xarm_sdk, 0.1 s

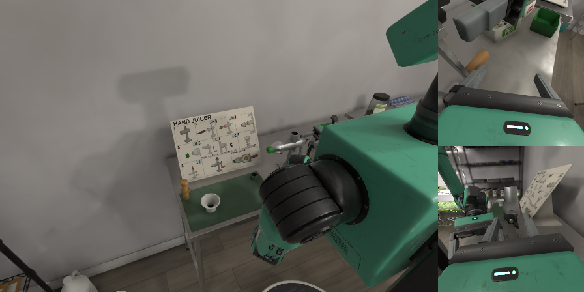R 562 -249 146, 0 100 0, 99 0 14, 52. L 481 -266 50, 27 -81 -52, -95 -31 -1, 110. Base. Camera -125 473 796, 75 -29 -60, -37 -93 -1
right.set_servo_cartesian([561.6, -248.7, 145.6, 90.3, -82.1, 179.5])
right.set_gripper_position(401)
left.set_servo_cartesian([480.8, -265.8, 49.7, -179.1, -58.5, -72.7])
left.set_gripper_position(850)
base.move(0.0, 0.0, 0.0)

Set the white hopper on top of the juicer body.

right.set_servo_cartesian([561.2, -261.1, 146.4, 91.8, -82.2, 177.8])
left.set_servo_cartesian([469.8, -264.9, 54.1, -179.1, -58.5, -72.7])
base.move(0.0, 0.1, 0.0)
